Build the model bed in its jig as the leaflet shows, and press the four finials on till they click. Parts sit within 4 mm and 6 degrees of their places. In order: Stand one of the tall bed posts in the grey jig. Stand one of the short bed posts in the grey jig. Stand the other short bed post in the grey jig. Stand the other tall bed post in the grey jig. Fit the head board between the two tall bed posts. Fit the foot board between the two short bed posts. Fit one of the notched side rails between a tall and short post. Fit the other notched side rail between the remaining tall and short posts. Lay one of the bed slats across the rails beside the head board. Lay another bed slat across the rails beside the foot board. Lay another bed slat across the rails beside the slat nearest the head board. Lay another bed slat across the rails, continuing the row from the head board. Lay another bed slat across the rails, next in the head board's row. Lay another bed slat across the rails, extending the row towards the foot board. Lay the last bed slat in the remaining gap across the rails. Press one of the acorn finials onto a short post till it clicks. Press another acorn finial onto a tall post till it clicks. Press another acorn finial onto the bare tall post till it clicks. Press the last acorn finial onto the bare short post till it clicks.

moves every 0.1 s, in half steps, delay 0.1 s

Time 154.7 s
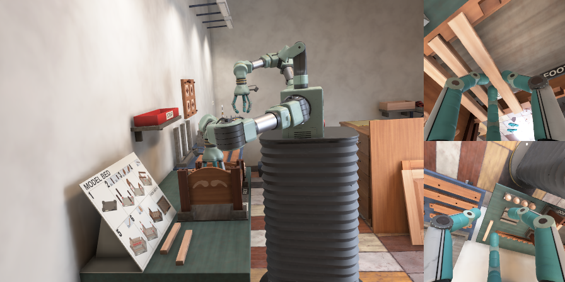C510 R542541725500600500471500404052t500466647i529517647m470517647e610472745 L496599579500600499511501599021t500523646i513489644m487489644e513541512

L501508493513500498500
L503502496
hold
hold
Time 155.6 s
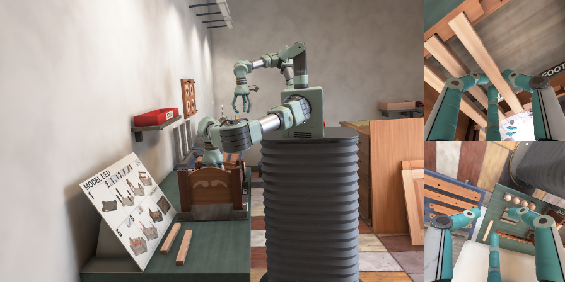C510 R543541724500600500471500404052t500466647i529517647m470517647e610472745 L496601578501600506512494599024t500525647i513488644m487489644e517543508

hold
Li503498501m496499501
L503492501i505499501m495499501
L502470499500496500500i505499502m494499502
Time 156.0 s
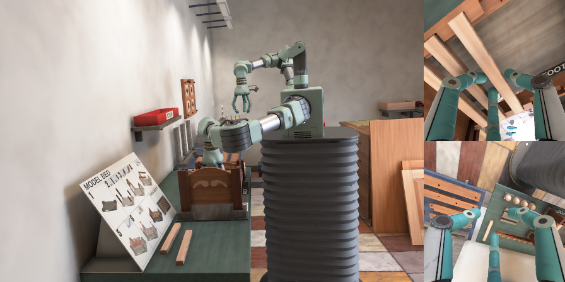C510 R543541724500600500471500404052t500466647i529517647m470517647e610472745 L496601578501600506512494599031t500528647i517487645m483487645e517543508

L501440497500490500500t500503500i508498502m493498502
L497408486500478500500t500506500i509497501m491497501
L494390470497466499500
L486386440497456499500i505498500m495498500
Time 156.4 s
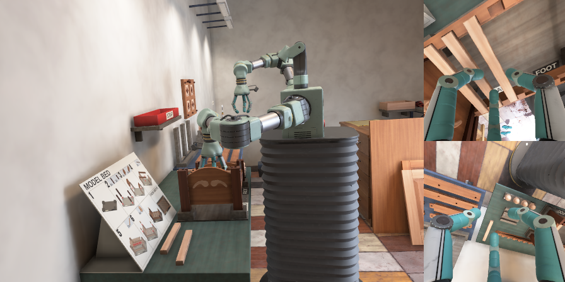C510 R542541724500600500471500404052t500466647i529517647m470517647e610472745 L495590577501600506504494600045t500531647i526485646m474485647e517539507

L480390414496452497500
L475398394499450498500
L472404384499452498500
L469414379499450498500
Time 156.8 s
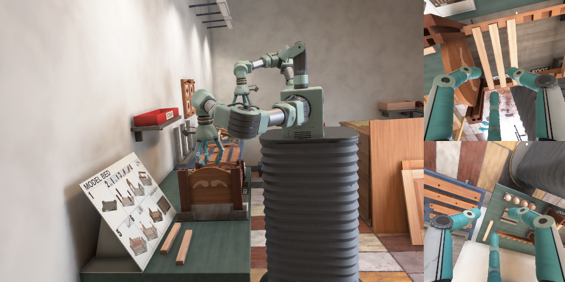C510 R543541724500600500471500404052t500466647i529517647m470517647e610472745 L491571562500600505475495597051t500533647i529483646m471483646e524531501

L468424376496450497500
L467452369496444497500
L465484366496440497500
L467532369495440498500
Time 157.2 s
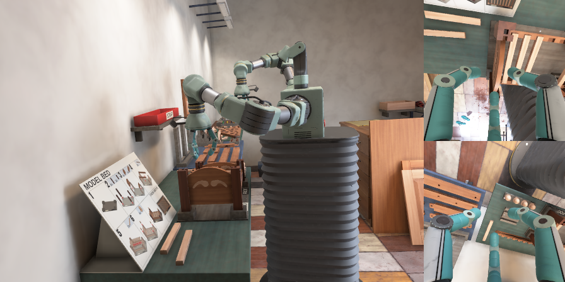C510 R543541724500600500471500404052t500466647i529517647m470517647e609472745 L485560539500600505445496584051t500533647i529483646m471483647e534526494

L470570381496442500500
L473600395496446500500
L475612405496450500500
L476618411496452500500
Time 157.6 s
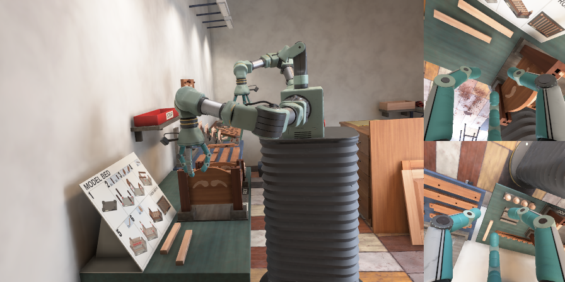C510 R543540724500600500471500404052t500466647i529517647m470517647e609472745 L479573518500600503420499560051t500533647i529483646m471483647e542530490

L478618415496452502500
L478618415498452501500
L478616415499454503500
L481608420498456501500
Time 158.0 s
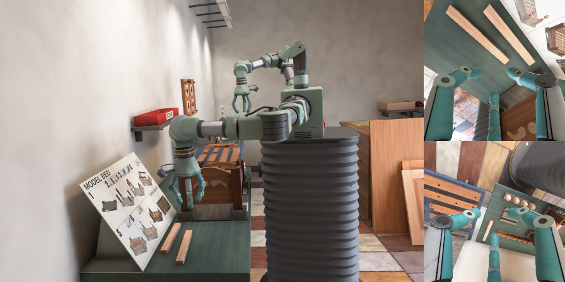C510 R542540724500600500471500404052t500466647i529517647m470517647e609472745 L475594502501600502406500534051t500533647i529483646m471483647e544533489

L483598430496460502500
L489580450496468502500
L493564468497476504500
L497536486499486503500
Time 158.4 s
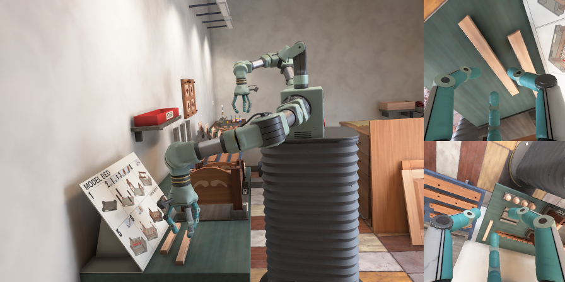C510 R542540724500600500471500404052t500466647i529517647m470517647e609472745 L472612490500600501401500511051t500533647i529483646m471483647e541536490

hold
L503500501
hold
hold
L502510504499500498500
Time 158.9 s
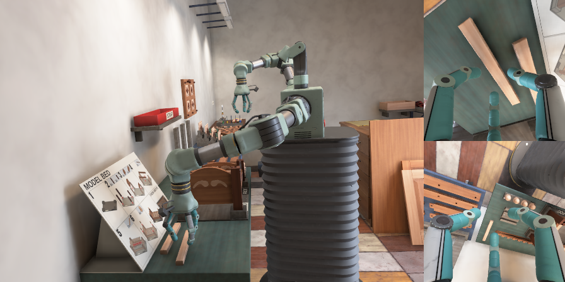C510 R543540724500600500471500404052t500466647i529517647m470517647e610472745 L471615489499600500400499506051t500533647i529483646m471483647e540538491

L502524504t500495500i497502500m503502500
L502532504t500487500i490506500m510506500
L503528501t500487500m510506500
L503518501t500494500i490506500m510506500
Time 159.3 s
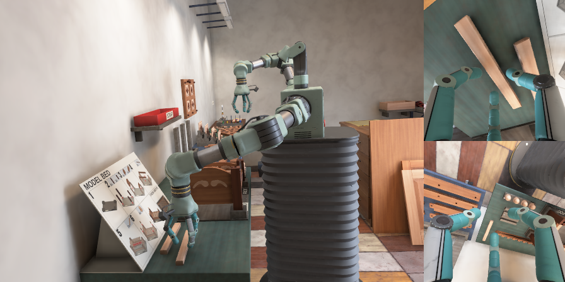C510 R542540724500600500471500404052t500466647i529517647m470517647e609472745 L471619490500600500400500506044t500529647i526485647m474485647e539539492

Li496503500m505503500
Lt500496498i499501499m501502499
Lt500491497i497503498m503503498
Lt500488496i493506496m507506496
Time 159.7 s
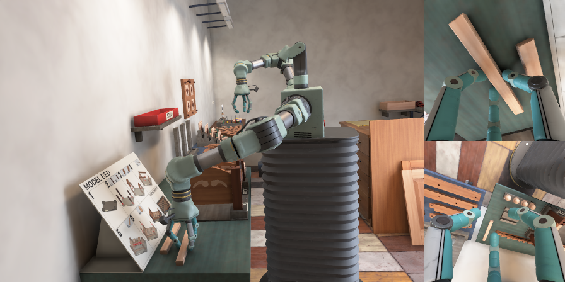C510 R543540724500600500471500404052t500466647i529517647m470517647e609472745 L471622490500600500400500506029t500523647i519488647m481488647e538540492

L504492503500502500500t500488495i492507495m509507495
L511468508500506500500i492508496
L518440518500514500500t500490496i494508496m506508496
L532408533500526500500i494506497m506507497
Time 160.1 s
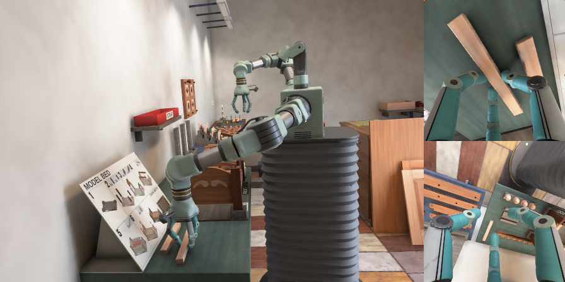C510 R542541724500600500471500404052t500466647i529517647m470517647e609472745 L472619490500600500400500509024t500521647i516488645m485488645e539539492

L544390548499538498500
L553376558501546497500
L556372564503552496500
L559370569503554496500
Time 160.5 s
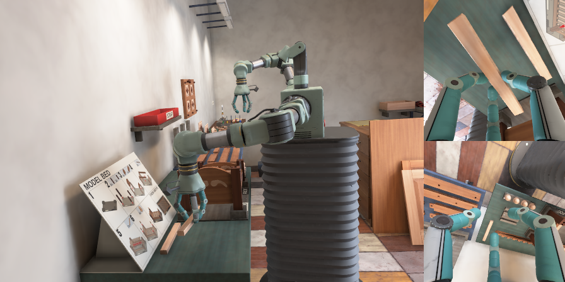C510 R543540724500600500471500404052t500466647i529517647m470517647e610472745 L479601498501600500405501531023t500522647i515488645m486488645e547534488

L557372575503556496500
L557378583503556496500
L554384592503558496500
L549400608503558496500
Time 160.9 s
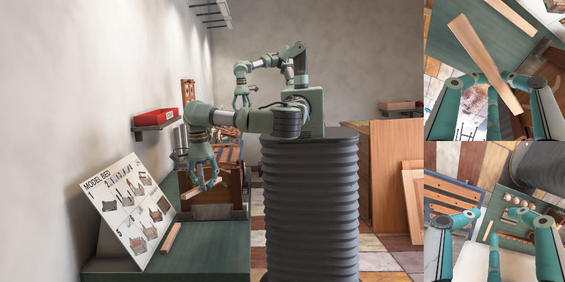C510 R543540724500600500471500404052t500466647i529517647m470517647e609472745 L489579511502600500421502561023t500522647i514488645m486488645e552530486

L541420625502558499500
Re497498499 L532446642498558501500e427494529
L525470650496556502500
L520492653496554502500
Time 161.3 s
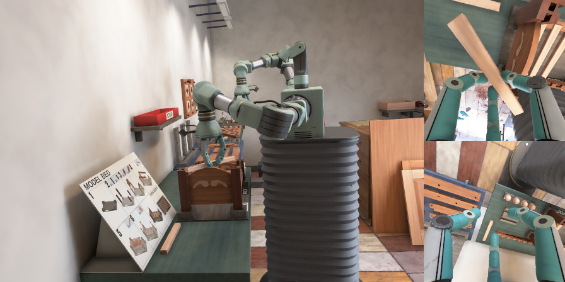C510 R543541724500600500471500404052t500466647i529517647m470517647e609472745 L496566533502600499447502585023t500522647i514488645m486488645e546530488

L517514652496552502500
L512538646498550501500
L507558641499548498500
L503578632500544496500
